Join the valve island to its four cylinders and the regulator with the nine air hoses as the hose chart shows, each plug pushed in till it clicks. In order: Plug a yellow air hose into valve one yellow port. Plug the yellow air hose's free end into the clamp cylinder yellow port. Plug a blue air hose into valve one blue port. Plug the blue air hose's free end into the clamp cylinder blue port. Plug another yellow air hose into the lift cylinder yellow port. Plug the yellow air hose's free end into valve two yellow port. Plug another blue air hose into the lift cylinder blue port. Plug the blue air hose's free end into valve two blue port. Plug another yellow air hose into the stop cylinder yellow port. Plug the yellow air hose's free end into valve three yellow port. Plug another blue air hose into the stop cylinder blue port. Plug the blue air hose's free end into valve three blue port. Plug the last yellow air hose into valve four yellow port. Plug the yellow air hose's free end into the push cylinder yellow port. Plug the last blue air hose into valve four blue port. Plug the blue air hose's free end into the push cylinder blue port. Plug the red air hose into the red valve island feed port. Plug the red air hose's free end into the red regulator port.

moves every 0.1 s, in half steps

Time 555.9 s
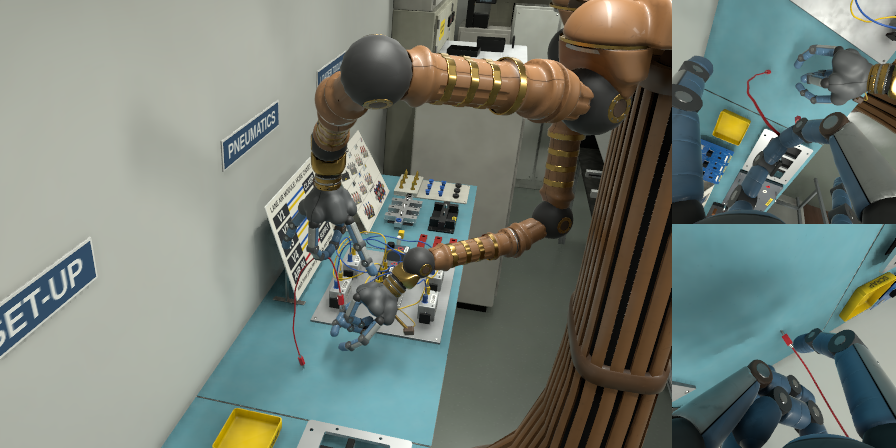C526 R508744585430567475437426477000t500532635i530500679m500476586r470500679e655681640 L499677575500600500552500585000t500507664i616500677m501493664r377500675e518549490

R449524494497500495500 L477490505
R443528491497498495500 L475490506
R444526493497498495500 L482490504
R451524490497500495500 L488492503
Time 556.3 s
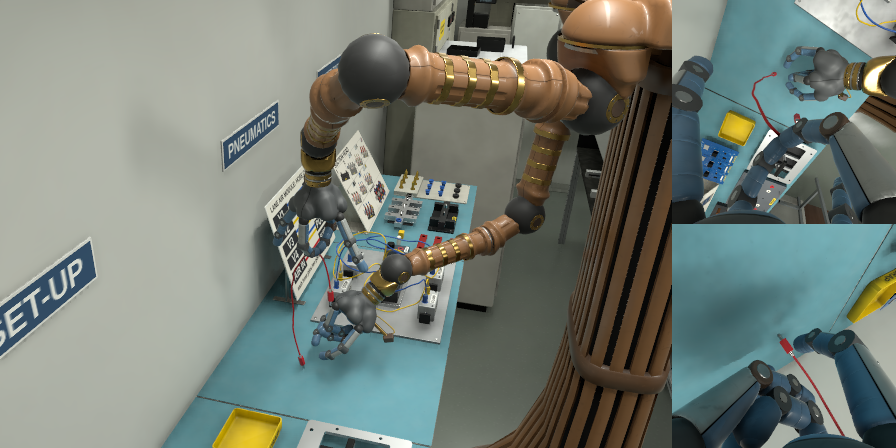C526 R495751583433569474434428479000t500532635i530500679m500476586r470500679e638681645 L493676575500600500552500585000t500507664i616500677m501493664r377500675e518549491

R459518490 L495492503
R465514493499500498500
R470512493
R473510491
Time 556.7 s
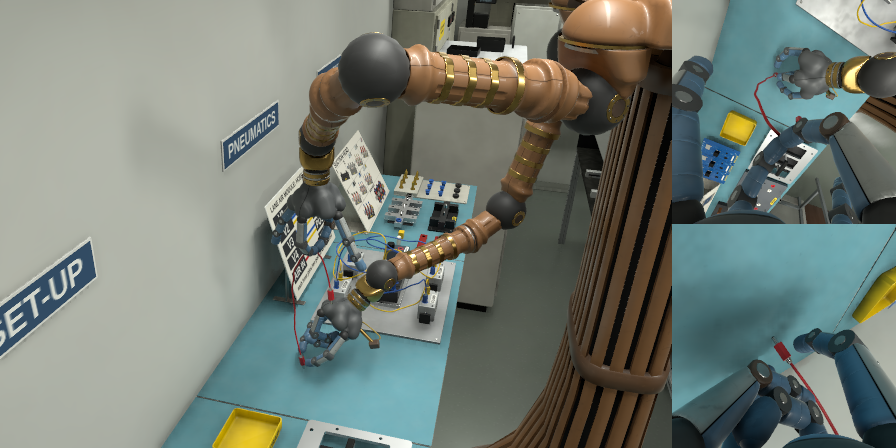C526 R487754581433570473433428479000t500532635i530500679m500476586r470500679e625678647 L493675575500600500552500585000t500507664i616500677m501493664r377500675e518549491

R484506493
hold
hold
L506498501
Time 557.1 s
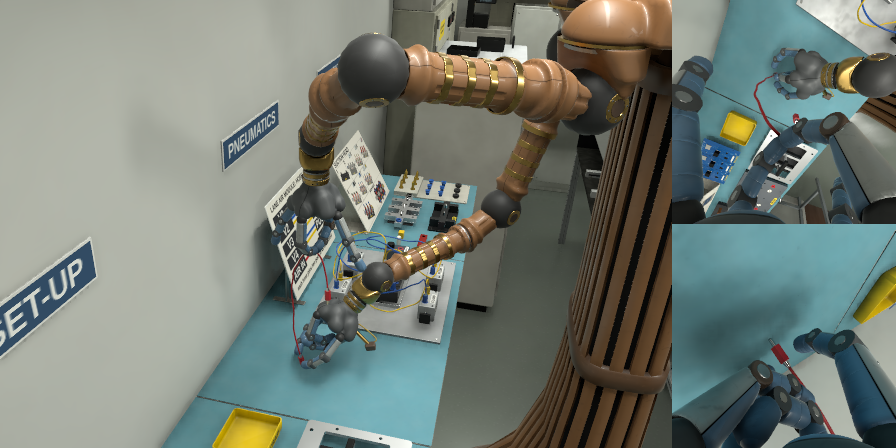C526 R486755580433570473433428479000t500532635i530500679m500476586r470500679e621677647 L493675575500600500552500585000t500507664i616500677m501493664r377500675e518549491

hold
hold
L503498501
L502498499
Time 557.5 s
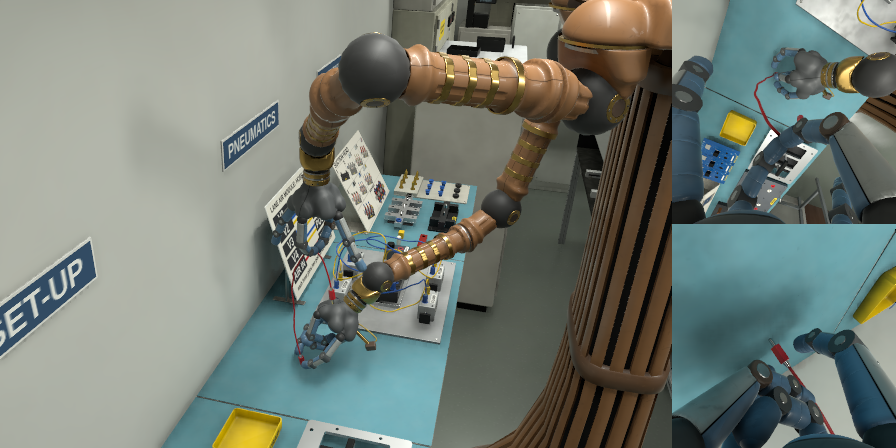C526 R486755580433570473433428479000t500532635i530500679m500476586r470500679e621677647 L493675575500600500552500585000t500507664i616500677m501493664r377500675e518549491

L504498500
hold
L504498502
hold
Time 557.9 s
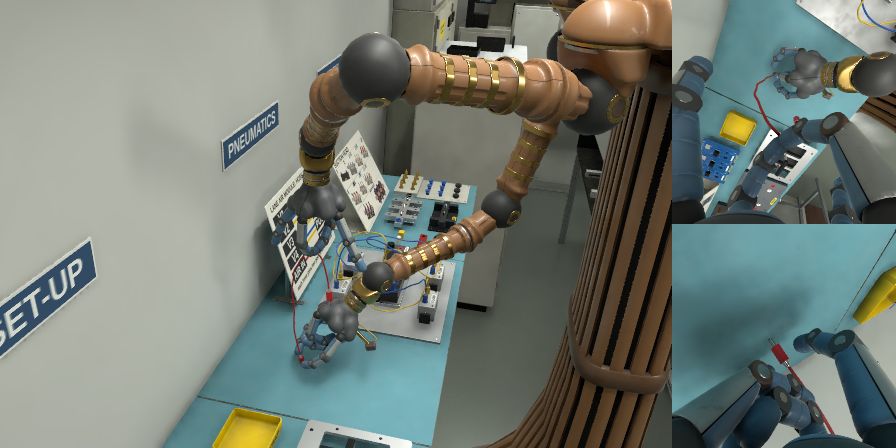C526 R486755580433570473433428479000t500532635i530500679m500476586r470500679e621677647 L493675575500600500552500585000t500507664i616500677m501493664r377500675e518549491

hold
hold
hold
hold
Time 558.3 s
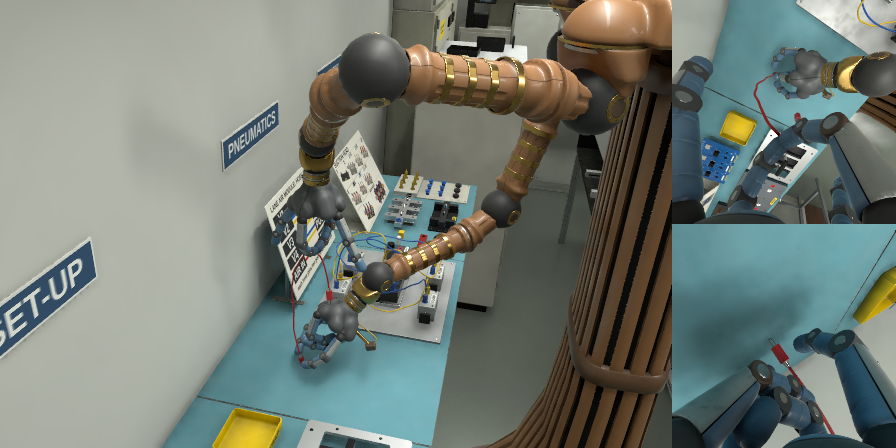C526 R486755580433570473433428479000t500532635i530500679m500476586r470500679e621677647 L493675575500600500552500585000t500507664i616500677m501493664r377500675e518549491

hold
R499496503500500493500
R497496502500500488500
R496496500500498486500
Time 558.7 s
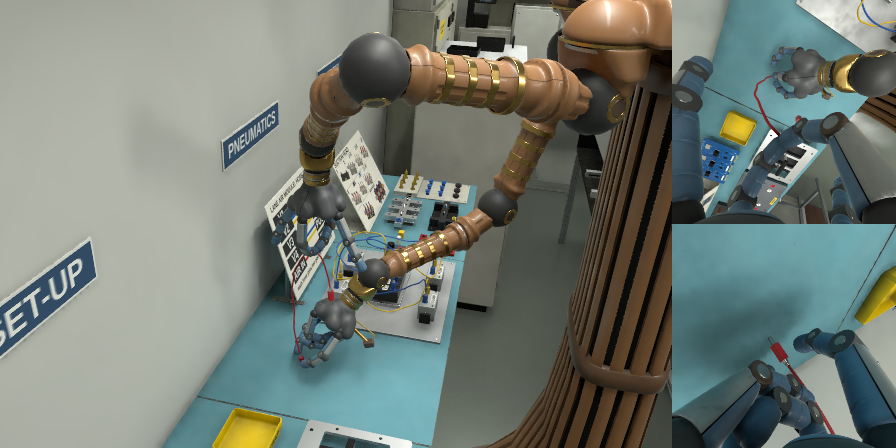C526 R485755580438573473429432479000t500532635i530500679m500476586r470500679e619677647 L493675575500600500552500585000t500507664i616500677m501493664r377500675e518549491

R497500499502498487500
R498496501500500493500
hold
hold
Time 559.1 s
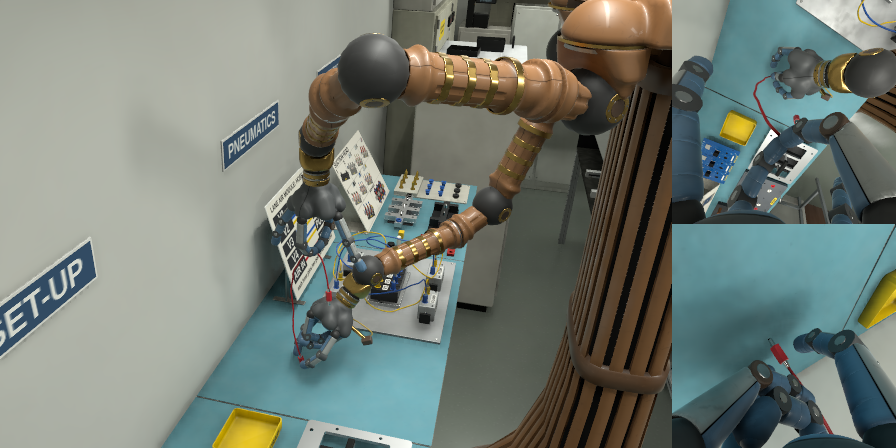C526 R485755580441576473426436479000t500532635i530500679m500476586r470500679e615676648 L493675575500600500552500585000t500507664i616500677m501493664r377500675e518549491

hold
hold
hold
hold
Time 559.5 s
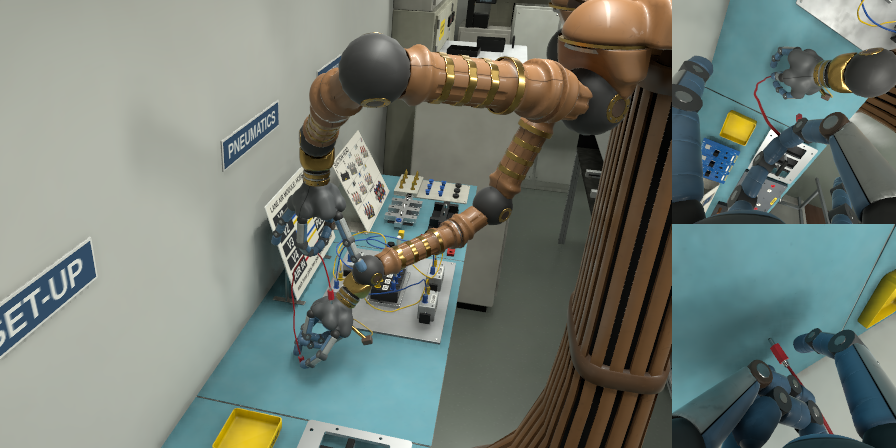C526 R485755580441576473426436479000t500532635i530500679m500476586r470500679e615675648 L493675575500600500552500585000t500507664i616500677m501493664r377500675e518549491

hold
hold
hold
hold
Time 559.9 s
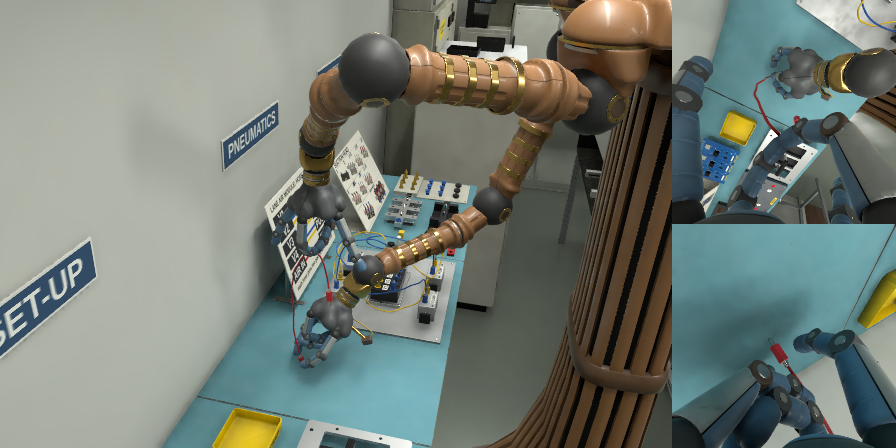C526 R485755580441576473426436479000t500532635i530500679m500476586r470500679e615675648 L493675575500600500552500585000t500507664i616500677m501493664r377500675e518549491

hold
Ri492500500r508500500
hold
Ri492500500r508500500
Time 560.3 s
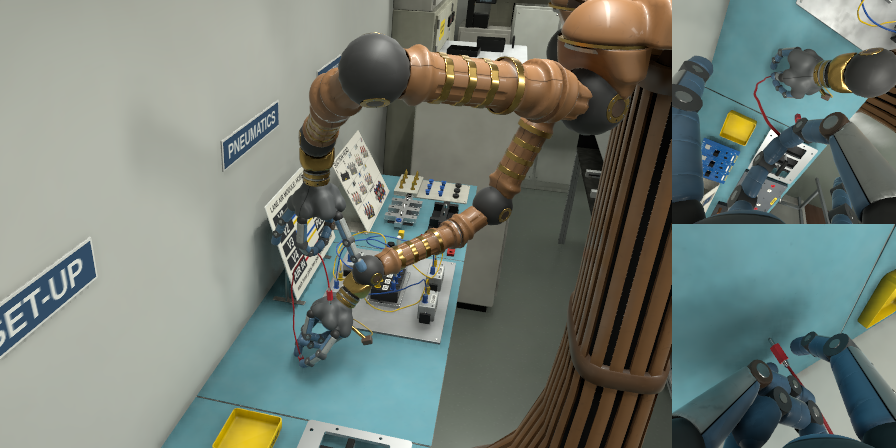C526 R485755580441576473426436479000t500532635i523500679m500476586r477500679e615675648 L493675575500600500552500585000t500507664i616500677m501493664r377500675e518549491

Ri492500499r508500499
Ri492500499r508500499
Ri491500498r509500498
Ri490500497r510500497
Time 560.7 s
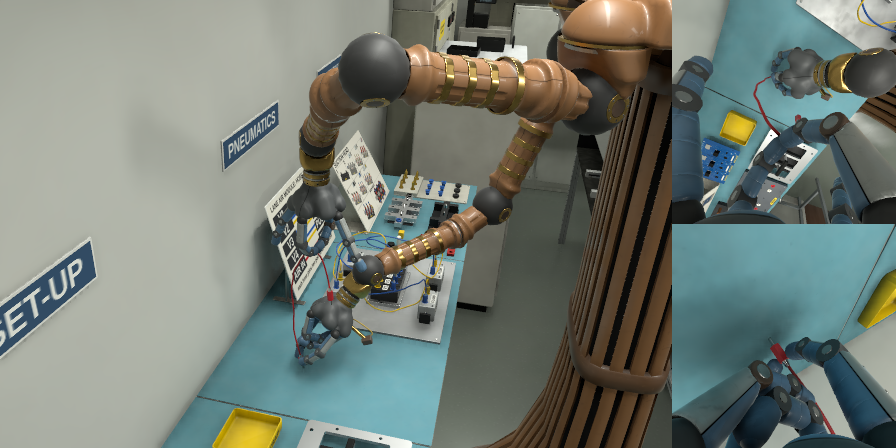C526 R485755580441576473426436479000t500532635i515500679m500476586r484500679e615675648 L493675575500600500552500585000t500507664i616500677m501493664r377500675e518549491

Ri490500497r511500496
Ri490500497
Ri489500496r512499495
Ri488500495
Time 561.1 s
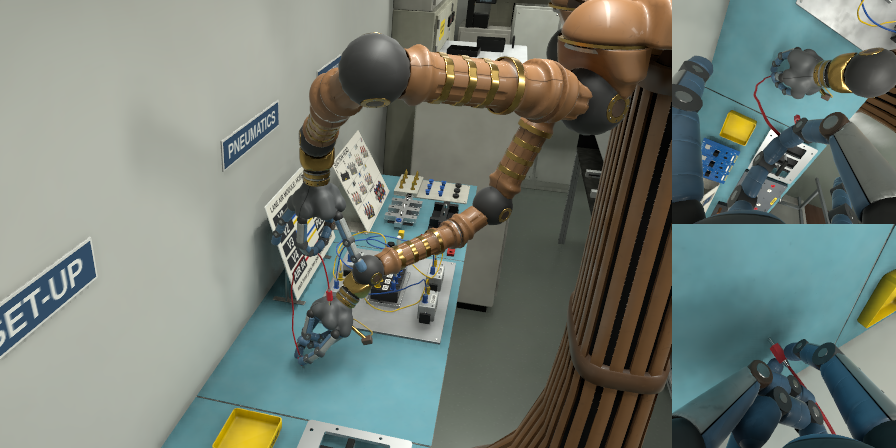C526 R485755580441576473426436479000t500532635i513500680m500476586r485501680e615675648 L493675575500600500552500585000t500507664i616500677m501493664r377500675e518549491

Rr513499494
hold
Ri483500490r515499493
Ri482500489r518499490
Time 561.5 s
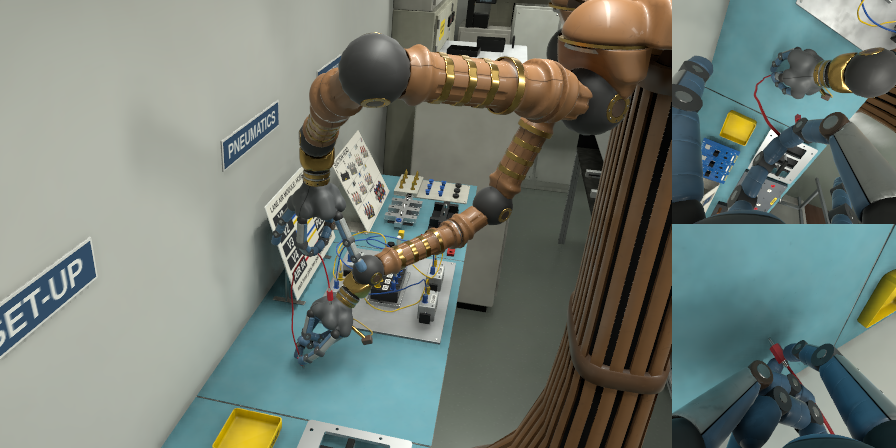C526 R485755580441576473426436479000t500532635i511500679m500476586r484501681e615675648 L493675575500600500552500585000t500507664i616500677m501493664r377500675e518549491

Ri483500490
Ri485500491r520499488
hold
hold
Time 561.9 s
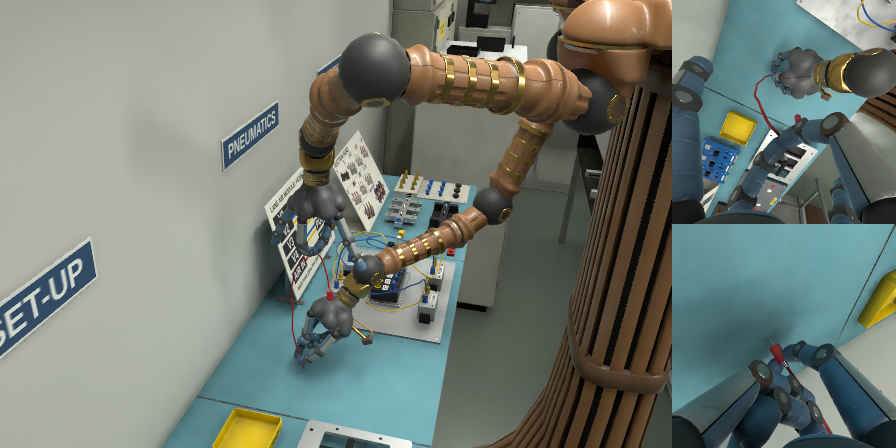C526 R485755580441576473426436479000t500532635i511500679m500476586r484501681e615675648 L493675575500600500552500585000t500507664i616500677m501493664r377500675e518549491

hold
hold
hold
hold
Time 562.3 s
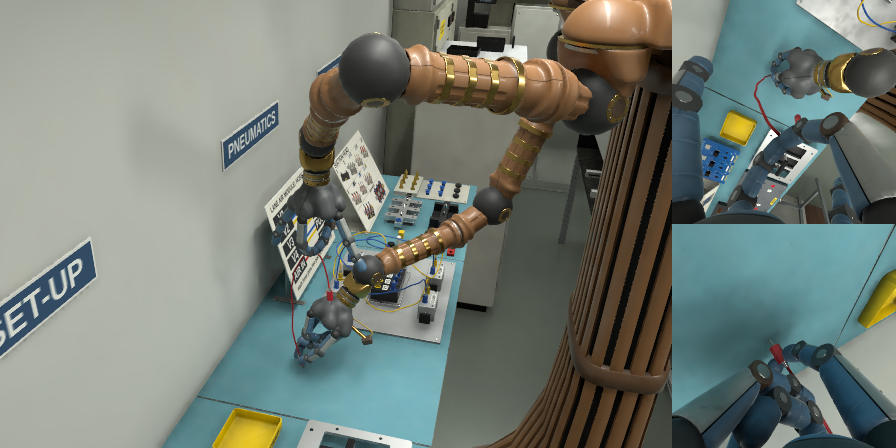C526 R485755580441576473426436479000t500532635i511500679m500476586r484501681e615675648 L493675575500600500552500585000t500507664i616500677m501493664r377500675e518549491

hold
hold
hold
R501472502 L504480502
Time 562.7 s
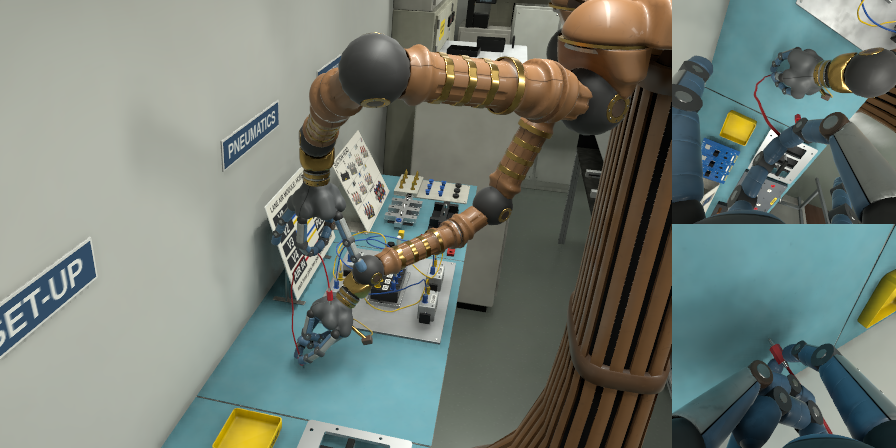C526 R485755580441576473426436479000t500532635i511500679m500476586r484501681e615675648 L493675575500600500552500585000t500507664i616500677m501493664r377500675e518549491

R502446503e502500511 L504462502502500499500
R509426511 L508440509508500497500
R516418518 L515426517514500496500
R519408526 L520412525520500495500
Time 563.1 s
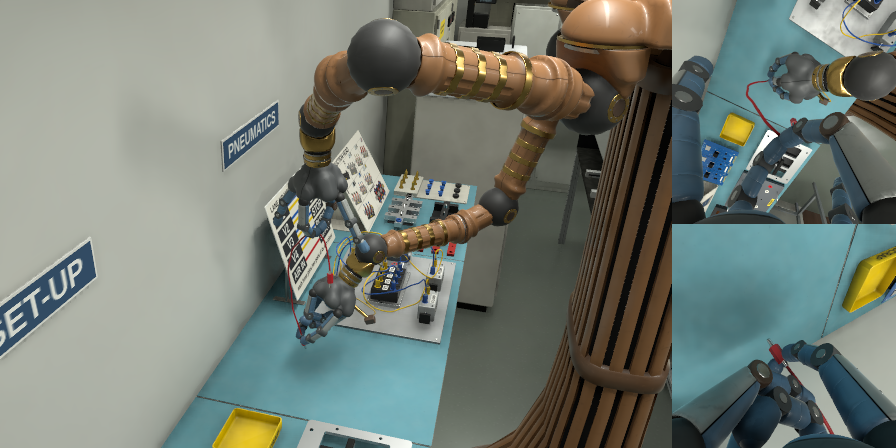C526 R486738583441576473426436479000t500532635i511499679m500476586r484501681e620677649 L495661578502600507552493585000t500507664i616500677m501493664r377500675e521543486

R522402531 L521406530524500492500
R521398534 L519402531525500494500
R519398535 L520400532526500493500
R519396535 L521400534525500491500
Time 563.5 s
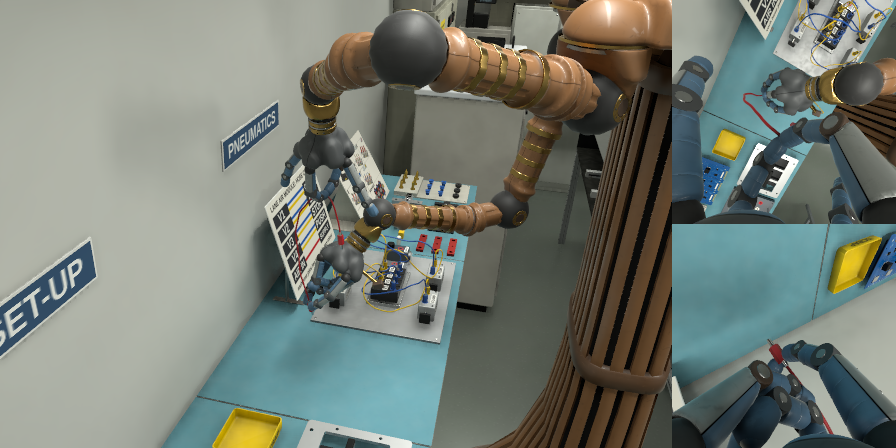C526 R491716590441576473427436479000t500532635i511499679m500476586r484501681e627679649 L499640585506596526552475582000t500507664i616500677m501493664r377500675e528538476

R522398536 L522404536525500491500
R527404544500498500500 L526408542526500493500
R534414554500496500500 L533416553526500493500
R543430570499494503500 L541432566524500492500
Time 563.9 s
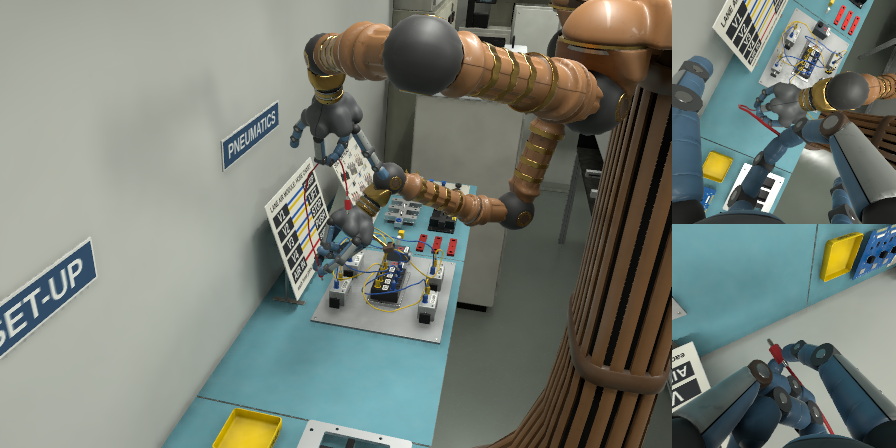C526 R497696600441576472428435477000t500532635i511499679m500476586r484501681e632680649 L505621595511590543550458576000t500507664i616500677m501493664r377500675e533539469

R549446583499492506500 L550448580519500493500
R556468590499490506500 L555468588516500495500
R556486595499488506500 L556484590514500496500
R559496595499488506500 L556496590512502497500
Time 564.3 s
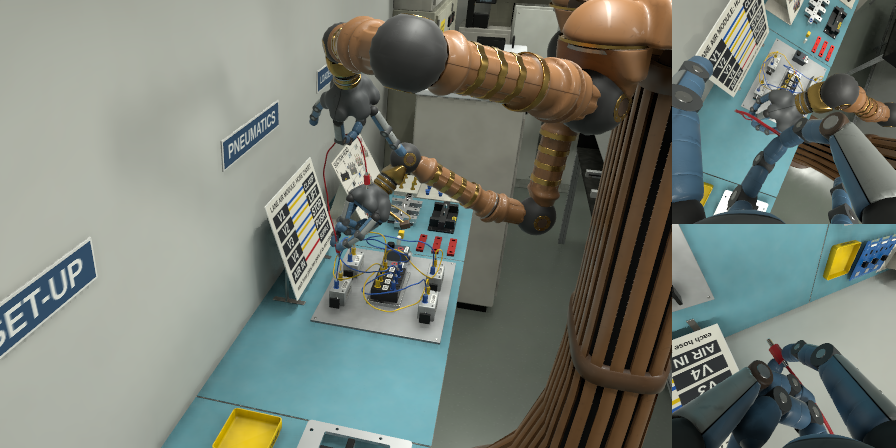C526 R509690619440572466433431473000t500532635i511499679m500476586r484501681e645681645 L516615614514584552548448571000t500507665i616500677m501493664r377500675e528540475

R559500595499488506500 L555498588511500498500
R559502595499488506500 L555500588508500497500
R559502595498488508500 L558500589508500497500e469490571
R560502597498486508500 L557498592511500498500e472492572
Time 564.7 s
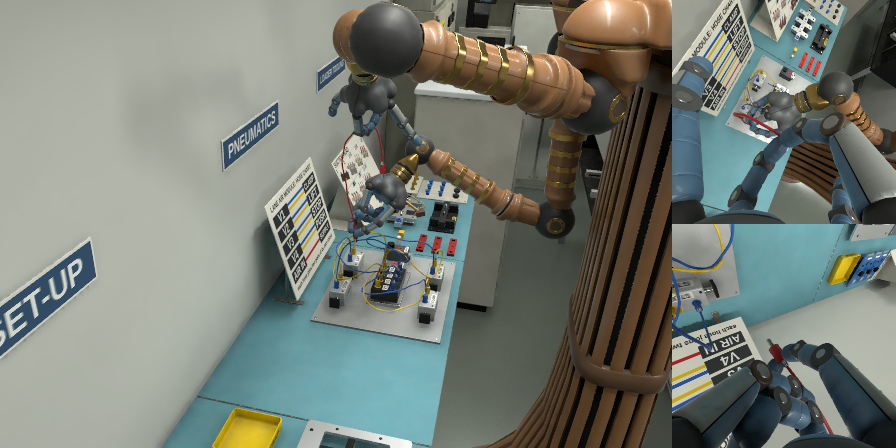C526 R522690639439568460439427468000t500532635i511499679m500476586r484501681e656681639 L528615633516581557547443567000t500507665i616500677m501493664r377500675e521538489

R561502599499486506500 L557498592511500498500e474492575
R560502597499488506500 L556500590509500499500
R559502595497488507500e494500501 L555500588509500499500
R559500595497488507500e485502509 L555498588511500498500
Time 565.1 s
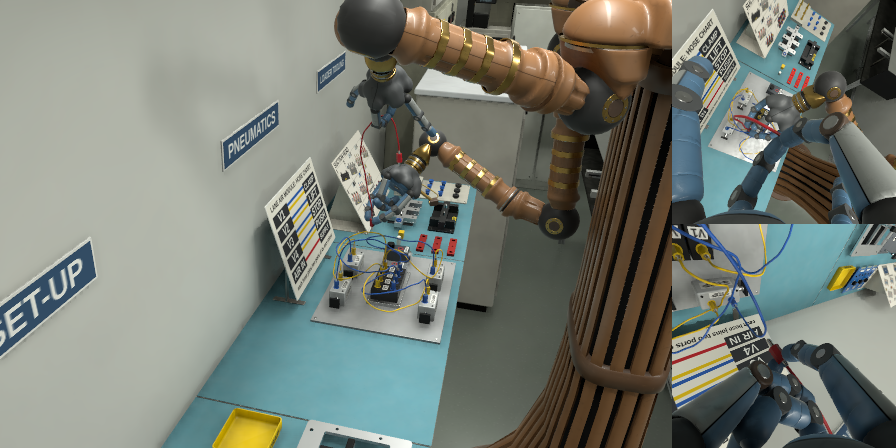C526 R534690659440565453447424463000t500532635i511499679m500476586r484501681e659681637 L540615653517577562547439564000t500507665i616500677m501493664r377500675e517534507

R558500598497486507500e480502522 L555498588511500498500
R559502595497486507500e477502531 L557500587509500499500e478526582
R559502595497488507500 L557500587509500499500e480538581
R559502595499488506500 L554498587511500498500
